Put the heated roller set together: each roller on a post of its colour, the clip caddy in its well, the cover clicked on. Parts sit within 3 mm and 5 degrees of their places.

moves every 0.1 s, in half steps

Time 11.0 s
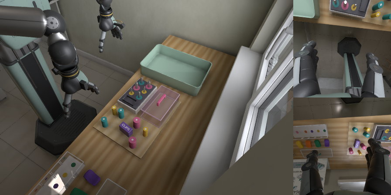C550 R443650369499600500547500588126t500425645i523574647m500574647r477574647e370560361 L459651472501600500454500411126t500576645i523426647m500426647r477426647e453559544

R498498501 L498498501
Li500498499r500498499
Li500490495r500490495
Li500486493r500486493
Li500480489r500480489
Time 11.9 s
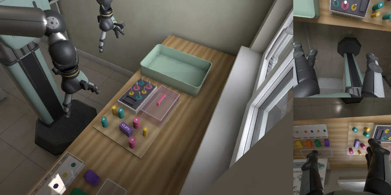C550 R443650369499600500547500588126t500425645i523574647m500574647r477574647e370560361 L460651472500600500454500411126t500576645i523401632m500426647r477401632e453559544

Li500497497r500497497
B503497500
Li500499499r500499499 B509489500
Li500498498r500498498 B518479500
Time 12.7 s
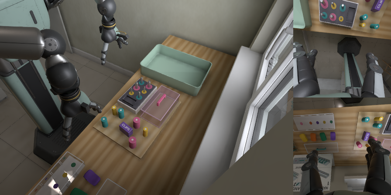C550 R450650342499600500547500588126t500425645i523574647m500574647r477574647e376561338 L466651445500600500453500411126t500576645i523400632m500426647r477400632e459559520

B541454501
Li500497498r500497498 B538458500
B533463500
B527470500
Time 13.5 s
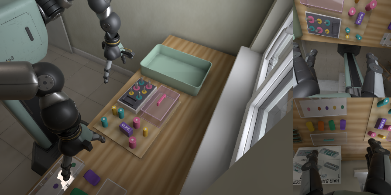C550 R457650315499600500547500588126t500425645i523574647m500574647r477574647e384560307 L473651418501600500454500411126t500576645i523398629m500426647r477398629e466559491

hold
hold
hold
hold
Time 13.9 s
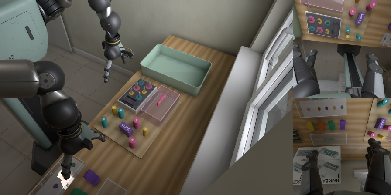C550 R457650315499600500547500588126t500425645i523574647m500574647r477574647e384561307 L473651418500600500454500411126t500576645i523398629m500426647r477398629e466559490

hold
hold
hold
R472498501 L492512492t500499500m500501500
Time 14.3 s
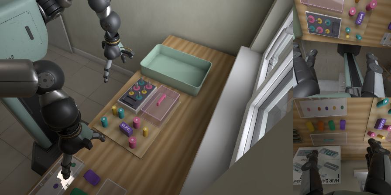C550 R456650315499600500547501588126t500425645i523574647m500574647r477574647e384560307 L473651418501600500454500411126t500576645i523398629m500426647r477398629e466559490

R450500500 L487528482500498500500t500496500m500504500
R445500500 L481542471500490500500t500493500m500508500
R452498500 L476554465500480500500t500490500m500510500
R472498501 L474560466502476499500t500489500m500510500
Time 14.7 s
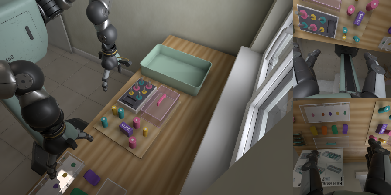C550 R446650315499600500547500588126t500425645i523574647m500574647r477574647e375560302 L469662412500600500463500407113t500567645i523398629m500436647r477398629e470563483

L476562467500474500500t500491500m500510500
L479560468500472500500t500492500m500510500
L478560470500472500500t500494500m500511500e515530445
L476560467500472500500t500494499m500511499
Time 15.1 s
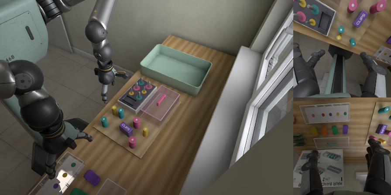C550 R446650315499600500547500588126t500425645i523574647m500574647r477574647e374560301 L464676404500600501483501401092t500558646i523398629m500448647r477398629e474570471

L476558467500474500500t500494499m500511500
L476562467500474500500t500493499m500505500
L477560469500474500500t500492499m500505500
L477562469500472500500t500491500m500504500
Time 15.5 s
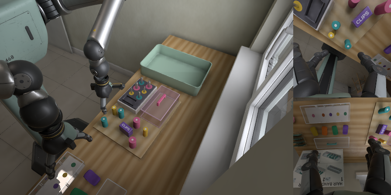C550 R446650315499600500547500588126t500425645i523574647m500574647r477574647e374560301 L460689396499600502503502400076t500551645i523398629m500456647r477398629e477579459

L478560470501474497500t500491500m500504500
L482556473501476497500t500498501i500501501m500508500r500501501
L483548477500480500500t500485499i500505504m500528495r500505504
L487540486500488500500t500501500i500499500m500499500r500499500
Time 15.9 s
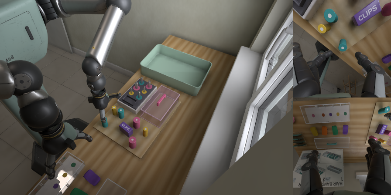C550 R446650315499600500547500588126t500425645i523574647m500574647r477574647e374560301 L456700391499600503519503402060t500544645i523399630m500467646r477399630e477589449

L495528494t500499500m500493501
L497512497t500497500m500490502
Lt500499500m500495500
Lt500500499m500497500
Lt500502500
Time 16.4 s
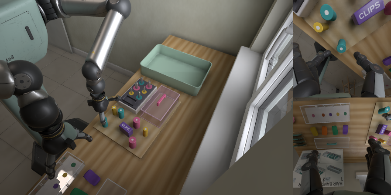C550 R445650315499600500547500588126t500425645i523574647m500574647r477574647e374560301 L455704390499600503521503402062t500541645i523397629m500461647r477397629e477592446

hold
L499500503
R497498503
hold
L499498503
hold
L499498503
hold
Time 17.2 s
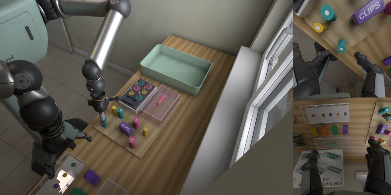C550 R445650315499600500547500588126t500425645i523574647m500574647r477574647e374560301 L456704390499600503520503402065t500542645i523397629m500460647r477397629e477592446

L497506503t500497500m500503500e498498496
L498520505t500493500m500507500
L498528505498500501500t500490500m500510500
L498532505t500488500m500512500
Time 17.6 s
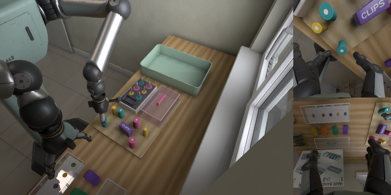C550 R445650315499600500547500588126t500425645i523574647m500574647r477574647e374560301 L455707390499600503520503402057t500539645i523397629m500464647r477397629e477594446

L499532503t500488500m500512500
R497498503 L498530501t500488500m500512500
L498522501499500498500t500489500m500506500
Lt500494500m500506500
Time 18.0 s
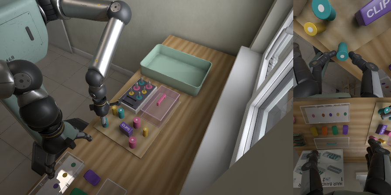C550 R445650315499600500547500588126t500425645i523574647m500574647r477574647e374560301 L455715390499600502521502402029t500525645i523397629m500478647r477397629e477598445

Lt500499499m500503499
Lt500496498i500502502m500510497r500502502
Lt500492497i500506505m500516494r500506505
Lt500489496m500518493
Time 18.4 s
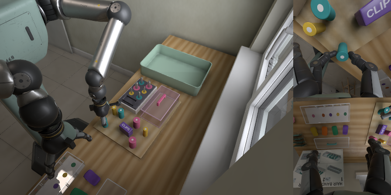C550 R445650315499600500547500588126t500425645i523574647m500574647r477574647e374560301 L455715390500600502521502402026t500524645i523399631m500480647r477399631e477598445

Li500506505m500516494r500506505
Lt500489497i500506505r500506505
L500484504i500507505m500516494r500507505
L501460506i500507505r500507505
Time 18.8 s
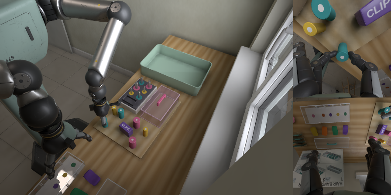C550 R445650315499600500547500588126t500425645i523574647m500574647r477574647e374560301 L455714391500600502521502402025t500523645i523407637m500480646r477407637e477598445

L510438517i500507504r500507504
L520422535i500507504r500507504
L532422552i500507504r500507504
L542436565i500507504r500507504e505452581
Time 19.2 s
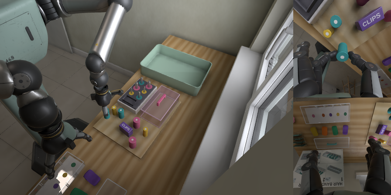C550 R445650315499600500547500588126t500425645i523574647m500574647r477574647e374560301 L460699397500600502521501402025t500523645i523415642m500480646r477415642e478587456

L549452575e502462589
L552466582e499474592
L555476585e496486594
L555480585
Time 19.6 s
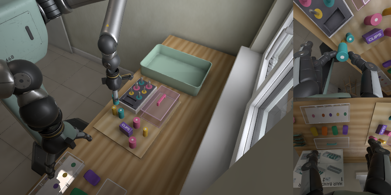C550 R445650316499600500547500588126t500425645i523574647m500574647r477574647e374560301 L472690415500600501521501402025t500523645i523420644m500480646r477420644e478581477

R498498501 L554486583e492516595
L555486585
L556488587
L558486586
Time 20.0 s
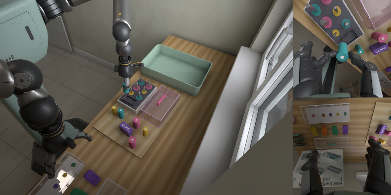C550 R445650316499600500547500588126t500425645i523574647m500574647r477574647e374560301 L484688433499600501521501402025t500523645i523420644m500480646r477420644e474583498

L557488584
L554490583
L554492581
L553496579e479506542
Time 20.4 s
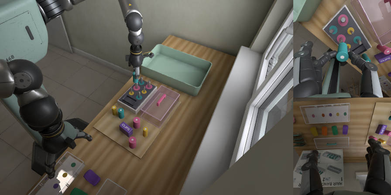C550 R445650316499600500547500588126t500425645i523574647m500574647r477574647e374560301 L497686452499600501521502402025t500523645i523420644m500480646r477420644e469586513

L543502566e484504529
L529506546
L515508524
L504504509
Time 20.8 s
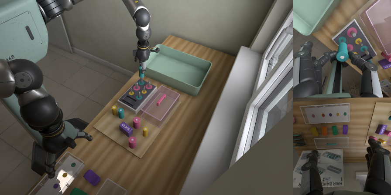C550 R445650316499600500547500588126t500425645i523574647m500574647r477574647e374560301 L504687463499600502521502402025t500523645i523420644m500480646r477420644e466587518

hold
L497496499
hold
L497504499
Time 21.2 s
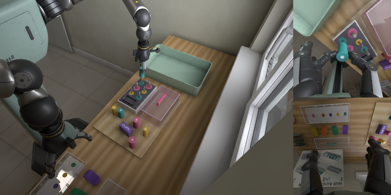C550 R445650316499600500547500588126t500425645i523574647m500574647r477574647e374560301 L504687463500600502521502402025t500523645i523420644m500480646r477420644e466587518

L496516500
L496524500e507522497
L496528500e507526497
L496530502e507526497
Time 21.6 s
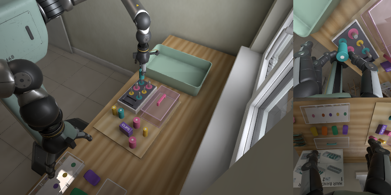C550 R445649316499600500547500588126t500425645i523574647m500574647r477574647e374560301 L504691463499600502521502402025t500523645i523420644m500480646r477420644e467591518

L497528499e508526494
L497528499
L497530499
L499526498
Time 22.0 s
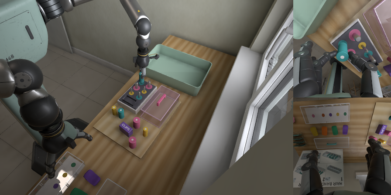C550 R445650316499600500547501588126t500425645i523574647m500574647r477574647e374560301 L504699463499600502521502402025t500523645i523420644m500480646r477420644e468595517

L498524501
L497518499e504516498
L496508500
hold
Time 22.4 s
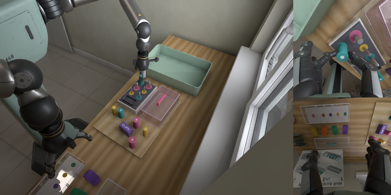C550 R445649316499600500547500588126t500425645i523574647m500574647r477574647e374560301 L504703463500600502521502402025t500523645i523420644m500480646r477420644e468598517

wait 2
Lt500495499m500508498
L498498501t500501500m500501500
Lm500499500
Lt500501500
L497496499m500499500
L497492499t500501500
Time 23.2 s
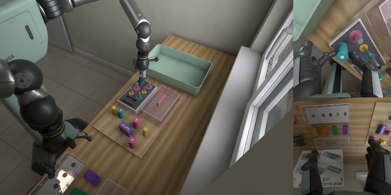C550 R445650316499600500547500588126t500425645i523574647m500574647r477574647e374560301 L504703463499600502521502402030t500525645i523420644m500478646r477420644e468598517

L497484499t500505500i500499499m500495500r500499499
L496474495500498500500t500510500i500488493m500490500r500488493
L495464474500494500500t500511500i500484490m500488500r500486492
L492462449500490500500t500512500i500485490m500488500r500485490
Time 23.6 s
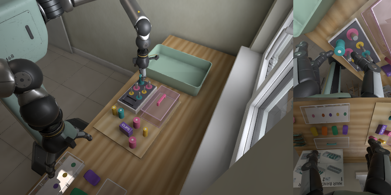C550 R445649316499600500547501588126t500425645i523574647m500574647r477574647e374560301 L504698461499600502523502403045t500532645i523411639m500470647r477411640e468596516

L491472421500480500500t500510500i500488491m500490500r500489492
L488486400500468500500r500492493
L490498393500464500500i500495496r500494495e537492407
L488504394500464500500i500497498e533500407
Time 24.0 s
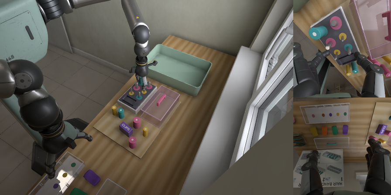C550 R446650316499600500547501588126t500425645i523574647m500574647r477574647e374560301 L502695441499600502542502409063t500541645i523399631m500461647r477401632e475594502

L488504394500464500500r500496496e528510406
L487508396500466500500e523514404
L489510396500466500500e518514402
L490508395500464500500i500499498r500497498e512514403
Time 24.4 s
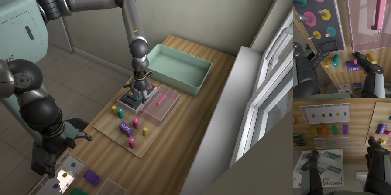C550 R445649316499600500547501588126t500425645i523574647m500574647r477574647e374560301 L500697414498600502567502426064t500542645i523399631m500460647r477400632e480596481

L490508395499464498500
L489510396499464498500i500497497r500497497
L487510396500464500500
L488510394500464500500i500496496e483506387
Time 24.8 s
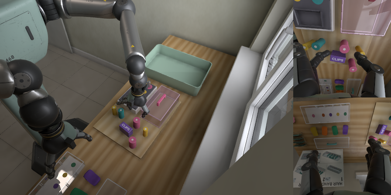C550 R445650316499600500547500588126t500425645i523574647m500574647r477574647e374560301 L497700391497600501585503448064t500542645i523400631m500460647r477398629e480601459

L490510393499466498500i500496496e472504383
L490508395499466498500
L490514404499468498500
L491516412499470498500
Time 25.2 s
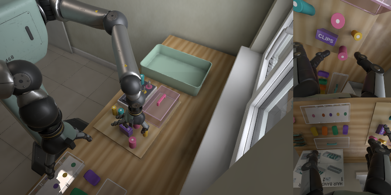C550 R445650315499600500547500588126t500425645i523574647m500574647r477574647e374560301 L496703369498600501595503470064t500542645i523400632m500460647r477397629e474604435

L493516435499480498500
L494516457499490498500
L498510481
hold
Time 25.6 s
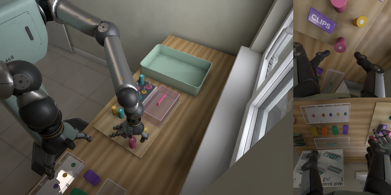C550 R445650315499600500547500588126t500425645i523574647m500574647r477574647e374560301 L495706360498600501597502478064t500542645i523400632m500460647r477397629e467608423

hold
hold
hold
hold
hold
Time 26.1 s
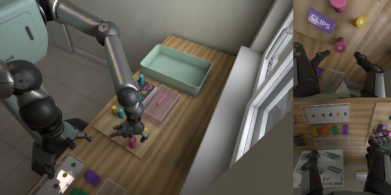C550 R445650315499600500547500588126t500425645i523574647m500574647r477574647e374560301 L495706360498600501597502477064t500542645i523400632m500460647r477397629e467608423

L497496503
hold
hold
hold
L495508513t500497500i500497498m500504500
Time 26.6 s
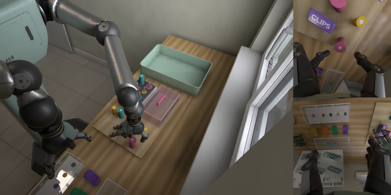C550 R445650315499600500547500588126t500425645i523574647m500574647r477574647e374560301 L495706360498600501597502477064t500542645i523400632m500460647r477397629e467608423

L491516519t500493500m500507500
L492524517498500501500t500490500m500510500
L494526507t500488500m500511500
L497528503t500488500m500512500
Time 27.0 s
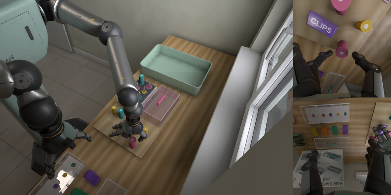C550 R445650315499600500547500588126t500425645i523574647m500574647r477574647e374560301 L494711362498600500597502478047t500534645i523398629m500469647r477397629e468611426

L497526503t500494500m500504500
L497514503t500495499i500501501m500507499r500502502
L499504503t500492498i500506505m500512497r500505505
Lt500488497m500518495r500506505
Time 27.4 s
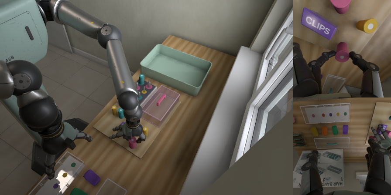C550 R445650315499600500547500588126t500425645i523574647m500574647r477574647e374560301 L494714362498600500597502477033t500527645i523399630m500476646r477399630e468613425

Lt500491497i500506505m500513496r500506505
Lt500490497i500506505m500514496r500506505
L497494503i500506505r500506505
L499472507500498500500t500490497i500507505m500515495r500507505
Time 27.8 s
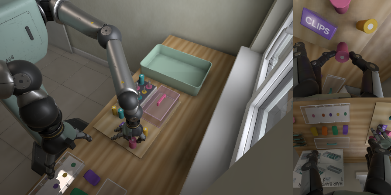C550 R445650315499600500547500588126t500425645i523574647m500574647r477574647e374560301 L494714362498600500597502477032t500526645i523405636m500477646r477405635e468613425

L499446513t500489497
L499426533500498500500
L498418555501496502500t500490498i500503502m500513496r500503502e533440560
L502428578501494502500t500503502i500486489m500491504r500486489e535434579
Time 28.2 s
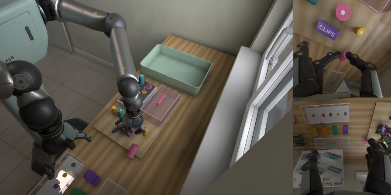C550 R445650315499600500547500588126t500425645i523574647m500574647r477574647e374560301 L494700369498600500598502480008t500517642i523411640m500491642r477411640e473603435

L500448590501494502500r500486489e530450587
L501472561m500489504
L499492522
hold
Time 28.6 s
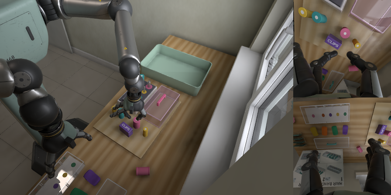C550 R445649316499600500547500588126t500425645i523574647m500574647r477574647e374560301 L494693381498600500598502482024t500522644i523398630m500480647r477398630e478596448

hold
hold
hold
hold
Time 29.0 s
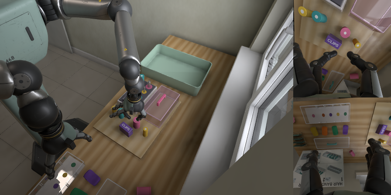C550 R445650315499600500547500588126t500425645i523574647m500574647r477574647e374560301 L494693380497600500598503482025t500522645i523398629m500479647r477397629e478596448

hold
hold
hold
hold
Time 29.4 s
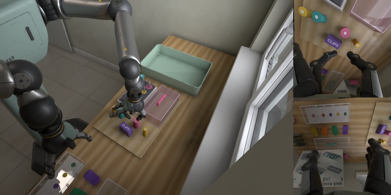C550 R445650315499600500547500588126t500425645i523574647m500574647r477574647e374560301 L494693380497600500598503482025t500522645i523397629m500479647r477397629e478596448

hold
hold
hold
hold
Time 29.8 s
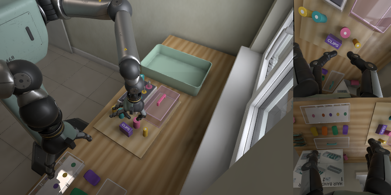C550 R445650315499600500547500588126t500425645i523574647m500574647r477574647e374560301 L494693381497600500598503482025t500522645i523397629m500479647r477397629e478596448

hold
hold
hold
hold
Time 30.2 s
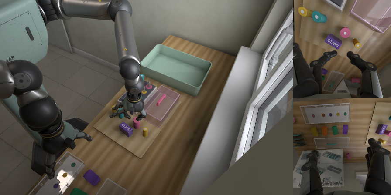C550 R445650315499600500547500588126t500425645i523574647m500574647r477574647e374560301 L494693380497600500598503482025t500522645i523397629m500479647r477397629e478596448

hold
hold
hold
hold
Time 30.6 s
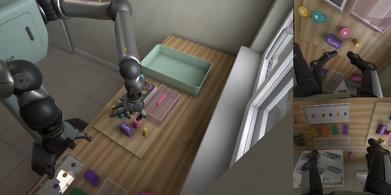C550 R445650315499600500547500588126t500425645i523574647m500574647r477574647e374560301 L494693380497600500598503482025t500522645i523397629m500479647r477397629e478596448

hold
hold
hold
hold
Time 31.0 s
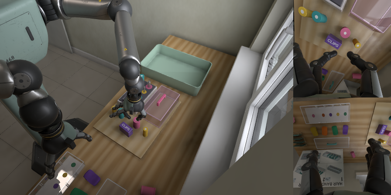C550 R445650315499600500547500588126t500425645i523574647m500574647r477574647e374560301 L494693380497600500598503482025t500522645i523397629m500479647r477397629e478596448

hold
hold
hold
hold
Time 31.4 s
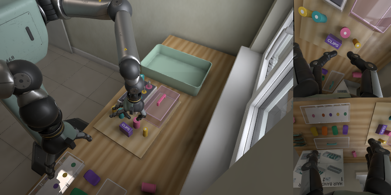C550 R445650315499600500547500588126t500425645i523574647m500574647r477574647e374560301 L494693380497600500598503482025t500522645i523397629m500479647r477397629e478596448

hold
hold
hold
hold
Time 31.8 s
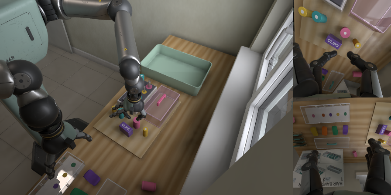C550 R445650315499600500547500588126t500425645i523574647m500574647r477574647e374560301 L494693380497600500598503482025t500522645i523397629m500479647r477397629e478596448

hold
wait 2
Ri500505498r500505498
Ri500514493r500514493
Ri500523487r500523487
